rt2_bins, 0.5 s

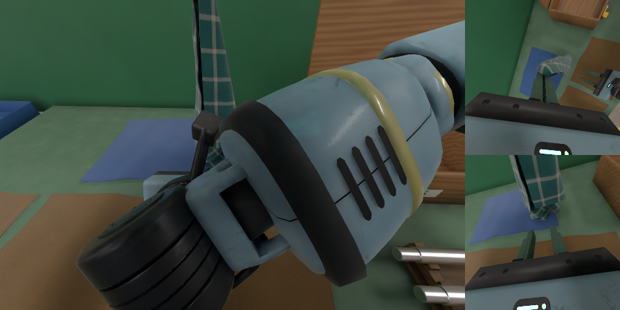R 447 43 985, 84 0 -54, 0 -100 0, 30. L 556 63 1272, 42 -23 -88, -91 -10 -41, 3. Base. Head 0 42. Camera 225 0 1228, 74 0 -67, 0 -100 0

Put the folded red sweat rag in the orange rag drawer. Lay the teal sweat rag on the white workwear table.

0 152 144 130 128 97 128 190 128 128 128 128 128 128 246 128 128 128 128 128
